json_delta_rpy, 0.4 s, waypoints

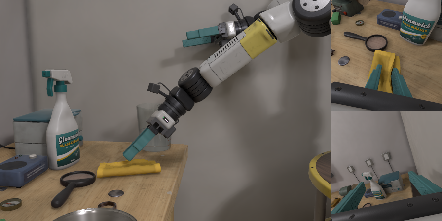R 502 -465 1235, 98 -8 -17, -11 -98 -17, 110. L 714 -252 925, 72 11 -69, -1 -99 -17, 27. Camera 755 584 1184, -16 -97 -17, -99 17 0

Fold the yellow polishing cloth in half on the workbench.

{"right": {"position": {"x": -0.2, "y": -0.1, "z": 0.3}, "rotation": {"roll": -0.1, "pitch": -0.1, "yaw": 0.0}}, "left": {"position": {"x": -42.5, "y": 12.4, "z": 59.8}, "rotation": {"roll": 0.0, "pitch": 0.0, "yaw": 0.1}, "grip": 0.59}}
